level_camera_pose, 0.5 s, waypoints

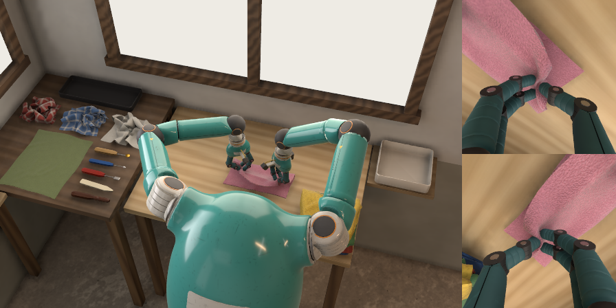R 147 1596 1280, -3 100 7, -46 -7 88, 0, tips 0 -7 143, 12 10 145, -12 9 145. L 0 1595 1339, 6 100 2, -94 7 -33, 2, tips 0 8 143, 12 -12 145, -12 -9 145. Base. Camera 2407, -2 75 66, 100 2 0
R537899570497600507454493588000t500500500i500500500m500500500 L500899585506600502406507467002t500500500i500500500m500500500 B500500500

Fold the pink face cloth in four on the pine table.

R536903569497600506454493588000t500516492i500487494m500485493 L500903584506600502406507467000t500484492i500515494m500512495
